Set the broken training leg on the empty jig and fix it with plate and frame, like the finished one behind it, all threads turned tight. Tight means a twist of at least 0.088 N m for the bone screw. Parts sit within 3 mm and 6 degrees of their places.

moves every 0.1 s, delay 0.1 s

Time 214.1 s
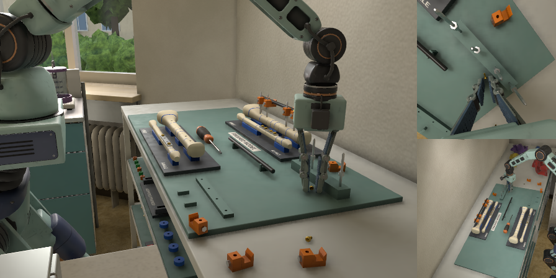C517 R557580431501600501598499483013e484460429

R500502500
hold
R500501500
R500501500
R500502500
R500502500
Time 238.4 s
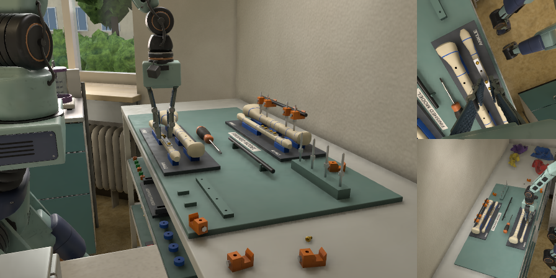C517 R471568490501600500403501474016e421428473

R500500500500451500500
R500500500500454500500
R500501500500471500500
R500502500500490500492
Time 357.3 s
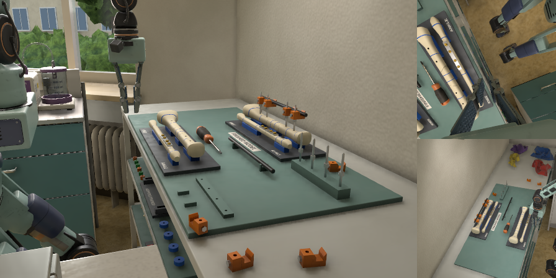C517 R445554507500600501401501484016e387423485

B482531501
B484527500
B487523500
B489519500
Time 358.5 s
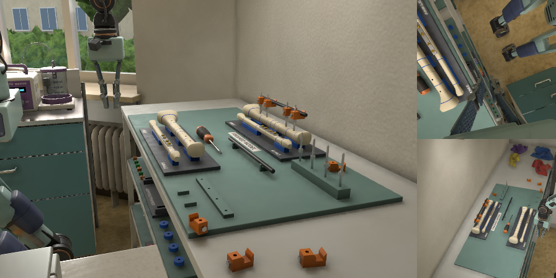C517 R429554520500600501401501484016e369423500

R515485503496487499500
R526488505491473499500
R535495506485460500500
R536501507482455502500
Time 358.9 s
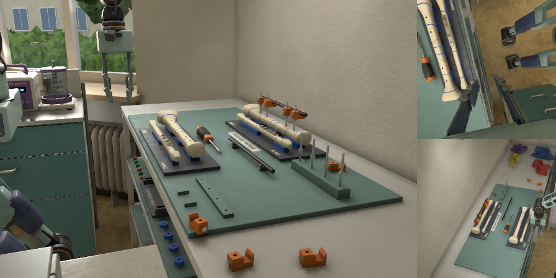C517 R437550522503600491411499455043e370424503

R532503506482455504500
R531504505482454506500
R529505506481455509500
R528505505480456512500
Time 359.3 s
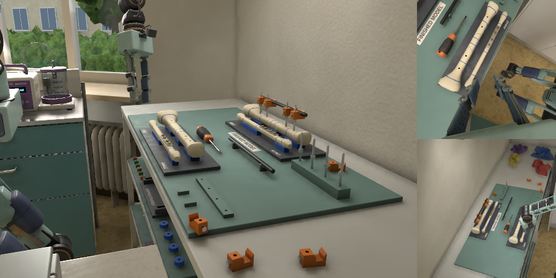C517 R452551525510594468460475412043e377433519

R527505505479458514500
R526505505479459516500e516527525
R526505505478461518500
R527505504477462521500
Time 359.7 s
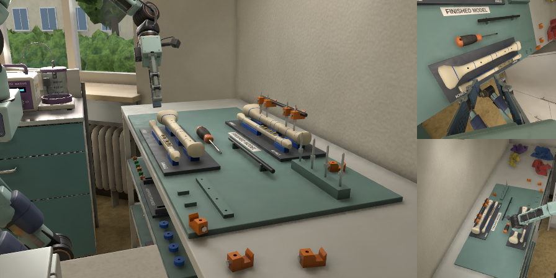C517 R463553527517583447526445421043e385444531

R527505504476464524500
R528505505475465526500
R529506506475467527500
R531507505475470529500
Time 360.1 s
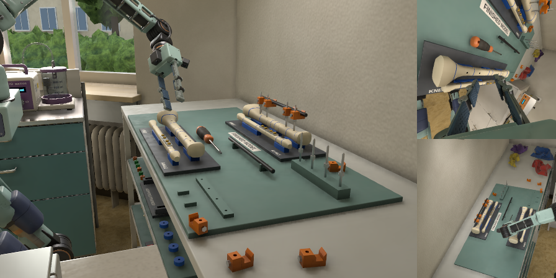C517 R475556530523567429578444472043e396459539

R533509505474472531500
R534513506475476530500
R533515507478480526500
R525515505485487518500
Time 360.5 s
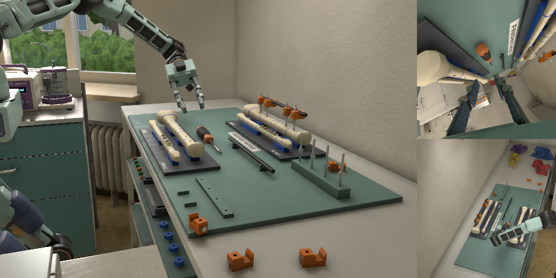C517 R489560532527549417596484521043e409480543

R514514503492493510500
R506508501
hold
hold
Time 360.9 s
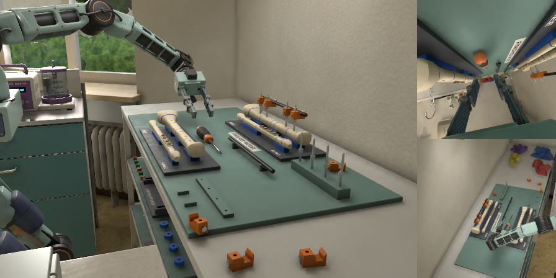C517 R495565533528543414595500531043e415495543

hold
hold
hold
hold
R501506498
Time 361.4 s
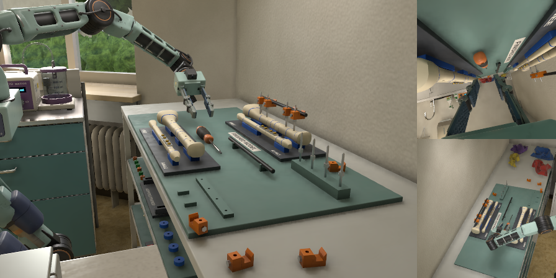C517 R495565533529543414595500531043e415495543

R501512496
R501519495
R501523496
R501524497
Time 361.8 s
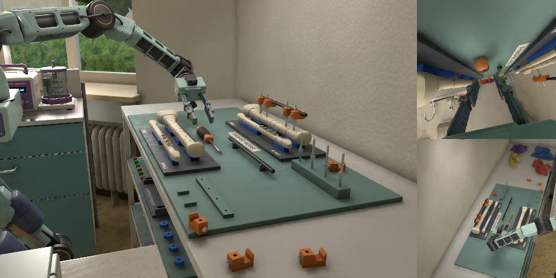C517 R495571532529543414595500531043e416497543

R500522498
R500517499
R500511500
hold
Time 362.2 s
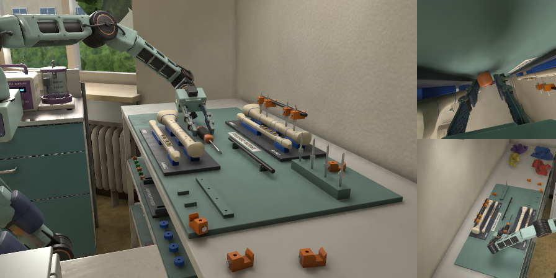C517 R496579531528543414595500531043e417504543

hold
R500500500500500500460
R500500500500500500460
R500500500500500500460
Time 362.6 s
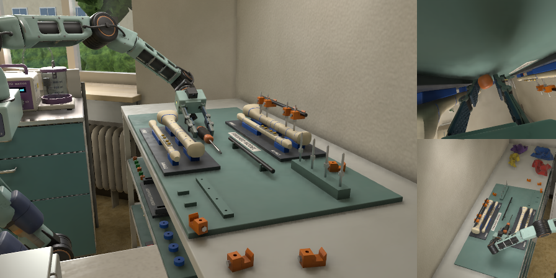C517 R496580531528543414595500531036e417505543

hold
hold
hold
hold
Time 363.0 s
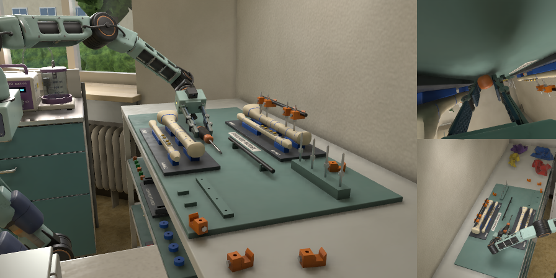C517 R496580531528543414595500531032e417505543

hold
R500491500
R500482500
R500475500
R499471499500500501500
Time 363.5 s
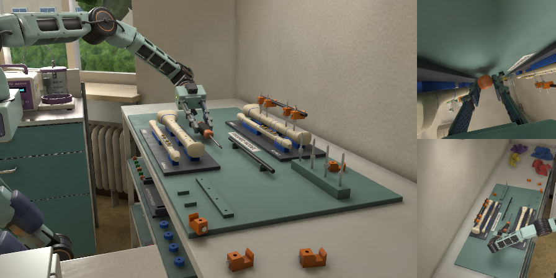C517 R496575531529543414595500532032e417502543

R497463495502499503500
R494457490505499506500
R490455485509499510500
R487457482513498514500e490430473
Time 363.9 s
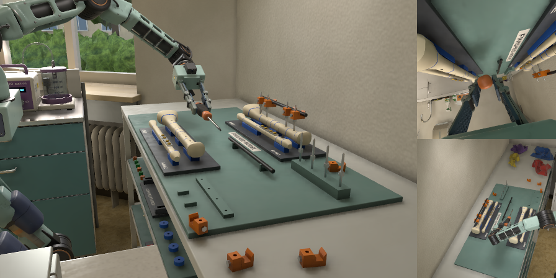C517 R494559528527550418594504534032e414484541

R485458479518496518500
R484460477522494521500
R483461475526492524500
R482463475529490526500
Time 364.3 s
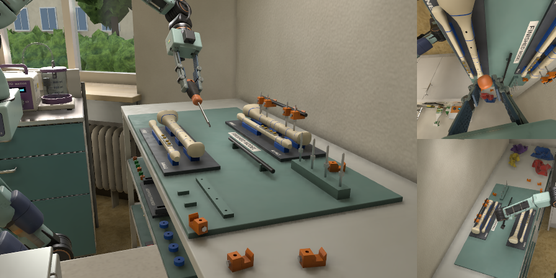C517 R487541519515578439587519545032e410452524

R481464474532489526500
R481465474534487524500
R481466472535486522500
R480470471535486519500
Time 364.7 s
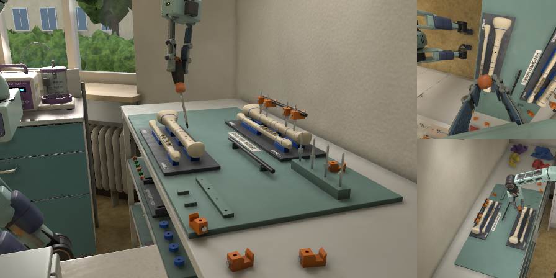C517 R479525507489598483568519571032e407433493

R482486473530489514500
R484503477522492510500
R490514487512495506500
R497518495504498503500
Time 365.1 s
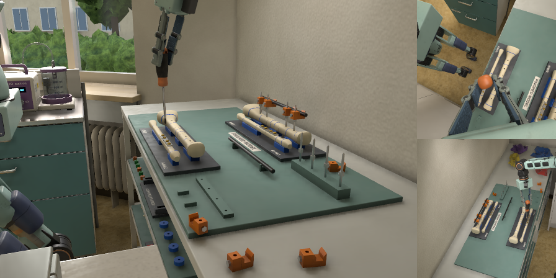C517 R472521496471594519554500584032e408430476

R499515499
R500510500
R500505500
hold
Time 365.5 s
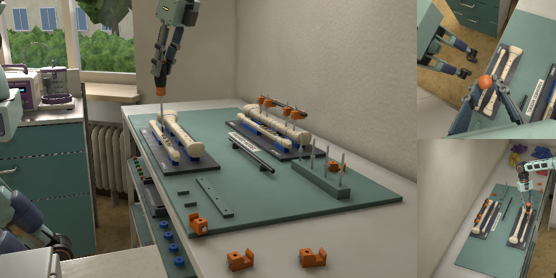C517 R471527495469593520553499585032e410432474

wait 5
R500500500
R500501500
R500502499
R500502499
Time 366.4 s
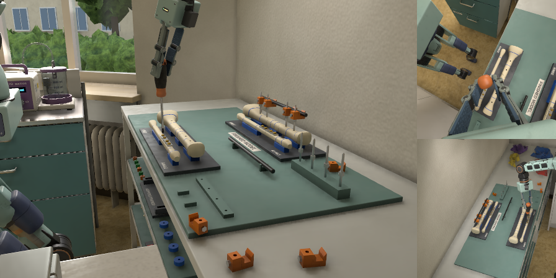C517 R471527495469593520553499585032e411432474

R500502500
hold
R500502500
R500502500
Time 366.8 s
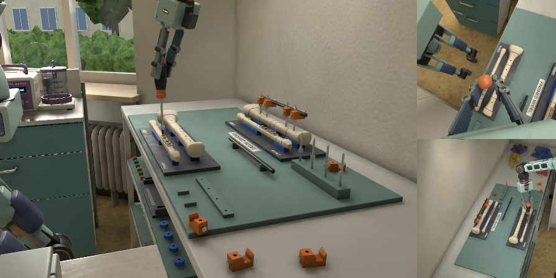C517 R471528495469593520553500585032e411432474

R500502500
R500503500
R500500500
hold
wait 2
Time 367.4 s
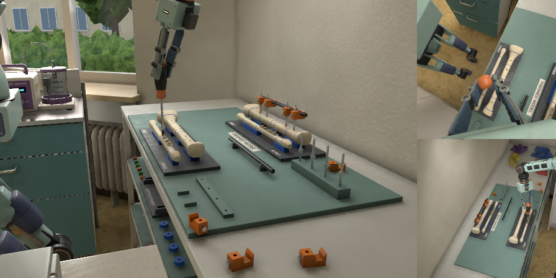C517 R471528495469593520553500585032e411432474

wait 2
R500500500500502500500
R500501500500509500500
R500501499500515500500
R499502499500518500500
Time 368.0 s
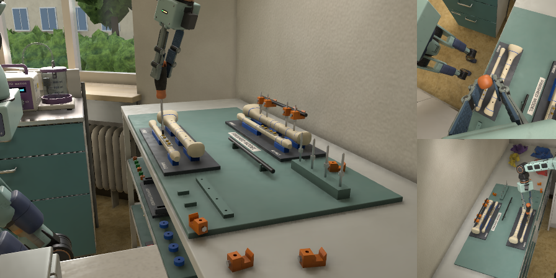C517 R471528495470593521558500581032e410431474

R499502499500519500500
R499502499500520500500
R500502500500520500500
R500502500500519500500
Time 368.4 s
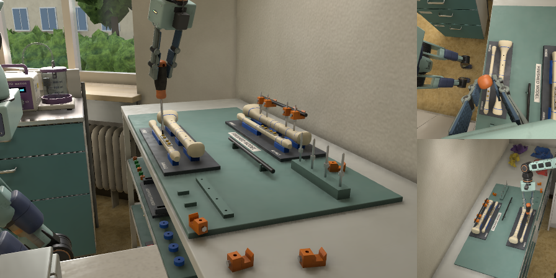C517 R471528495478593530579499562032e406429473

R499502500500519500500
R499502499500519500500
R499502499500519500500
R499502500500519500500
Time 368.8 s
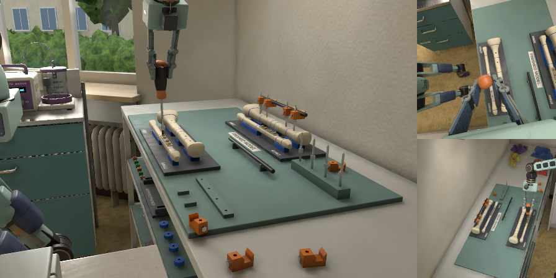C517 R470529494487593535593499536032e400426472

R499502500499520500500
R499502500499520500500
R500502500500519500500
R500502499500514501500
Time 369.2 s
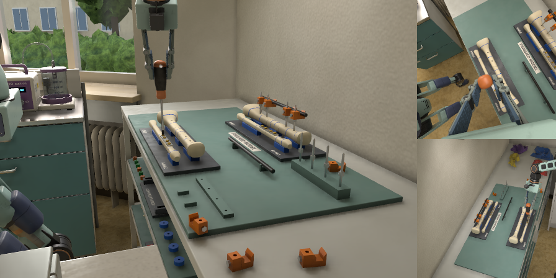C517 R470528494498593537600499508032e394423472

R501500500500500500500
hold
hold
hold
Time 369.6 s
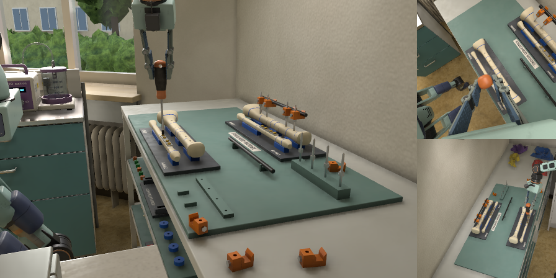C517 R470528494500593538600500501032e392423472

hold
hold
R500497500
R500493500
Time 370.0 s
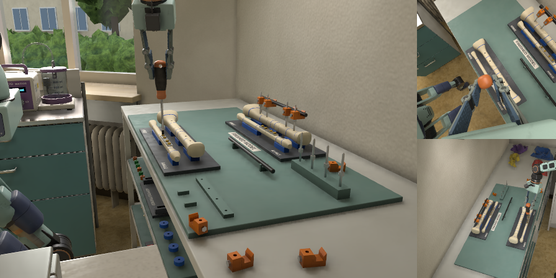C517 R470528494500593538600500501032e392423472

R500492500
R500494500500498500500
R502497498500489500500
R503499496499478500500
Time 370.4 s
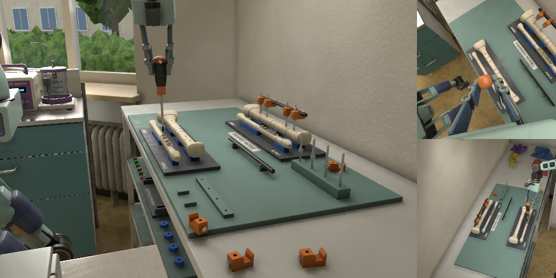C517 R470525494499593538600499505032e391422472

R505500494499464501500
R506500492500455500500
R506500492500455500500
R504500493500461500500
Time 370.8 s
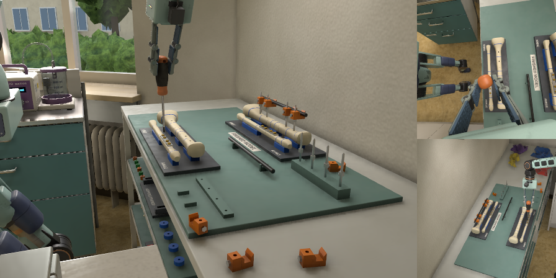C517 R472526491479593530582500557032e403427472

R502503495500473500500
R501506497500486500500
hold
hold
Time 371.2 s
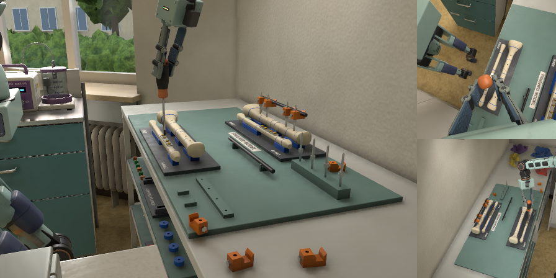C517 R473527489470593521558500582032e411432472

hold
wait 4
R500501500
hold
R500501500
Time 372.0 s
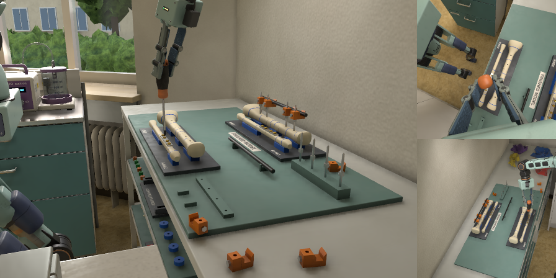C517 R473527490470593521558500581032e411432472

R500501501
R500502501
R500502500
R500502500
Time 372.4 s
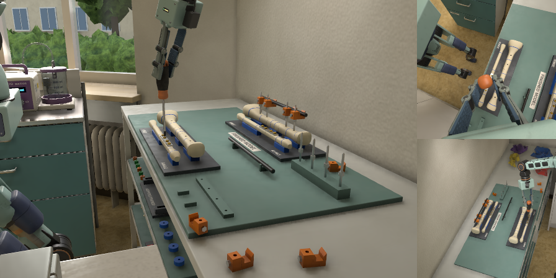C517 R473528490470593521558500581032e412432472

R500502500
R500502500
R500503499
hold
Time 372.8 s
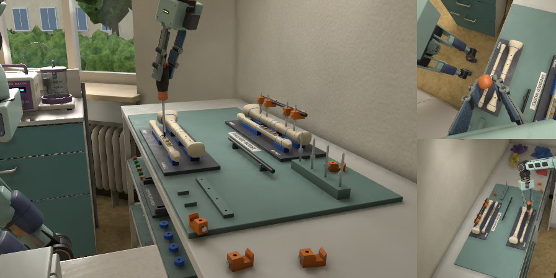C517 R473528490470593522558500581032e412432472

R500500500
hold
hold
hold
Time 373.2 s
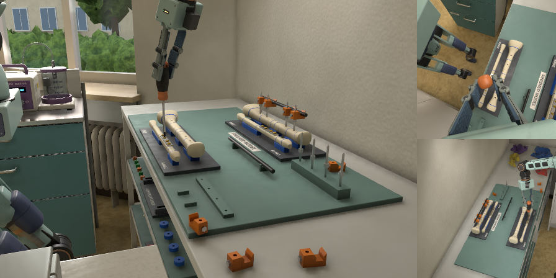C517 R473528490470593522558500581032e412432472

hold
hold
R500500499500502500500
R500501499500510500500
R500501499500517500500
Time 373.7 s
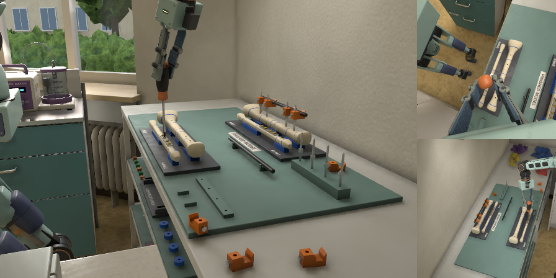C517 R473528490471593523561500579032e412432472

R499502499500519500500
R499502499499519500500
R499502499499519500500
R499502499499519500500
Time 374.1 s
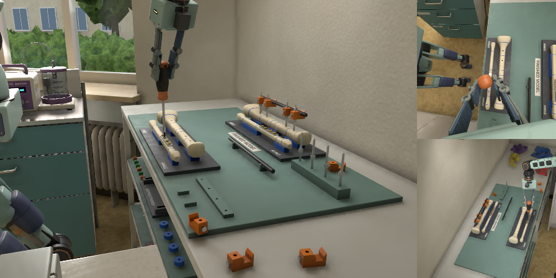C517 R473528489479593530581499559032e407430471

R499502499500520500500
R499501499500519500500
R499501500499519500500
R500502500499519500500
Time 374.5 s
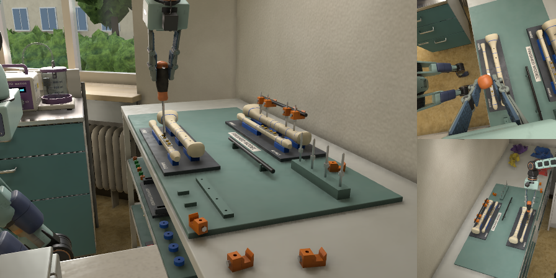C517 R472529489489593536594499533032e402427470

R499502500500519500500
R499502499500520500500
R499502500499520501500
R500502500499517501500
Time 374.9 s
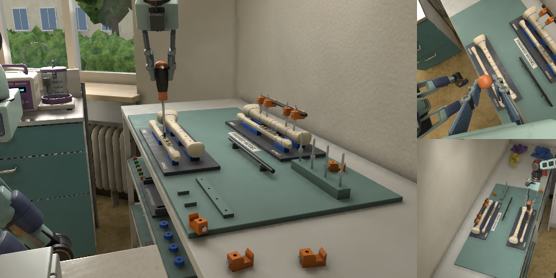C517 R472528489499593538600499505032e395424470

R500502500499513501500
R500500500500495500500
hold
hold
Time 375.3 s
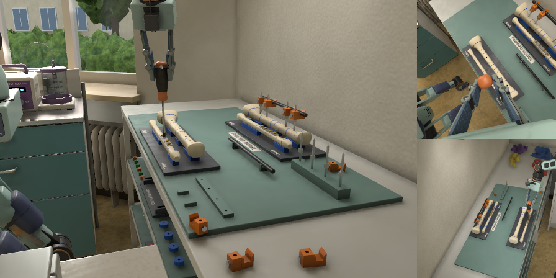C517 R472528489501593538600499499032e393423471

hold
hold
R501497500
R501493500
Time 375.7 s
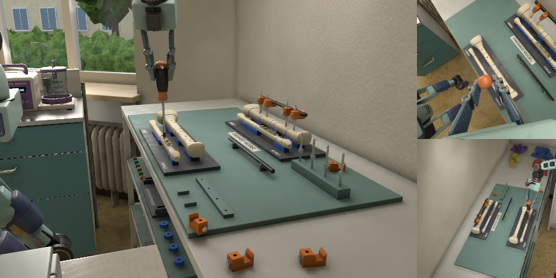C517 R472528489501593538600499499032e393423470

R500492500
R500494500500498500500
R502496497500489500500
R504498494499479500500
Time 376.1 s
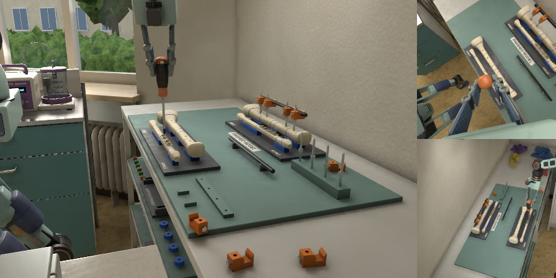C517 R472526489499593538600499503032e393423471

R506500491500466500500
R507500488500456500500
R507501487500457500500
R505501490500464500500
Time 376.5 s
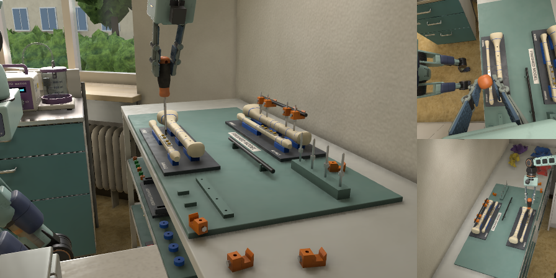C517 R475525484480593531584500554032e405428469

R502503494500476500500
R501505497500489500500
R500504499500496500500
hold
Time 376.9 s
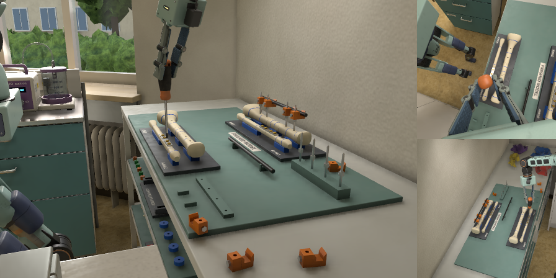C517 R476527482472593524564500577032e412433468

hold
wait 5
R500501500
R500502500
R500503500
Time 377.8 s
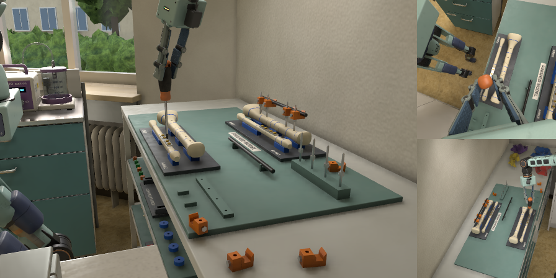C517 R476527482472593524564500577032e413433469

R500502500
R500502500
R500502500
R500502500
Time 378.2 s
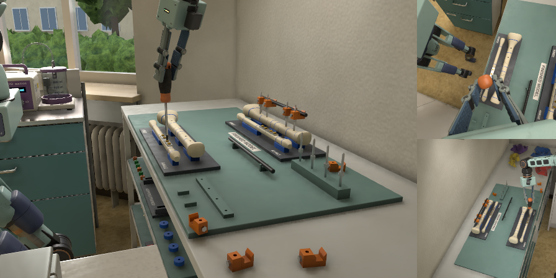C517 R476528482472593524564500577032e413433468

R500503500
R500500500
hold
hold
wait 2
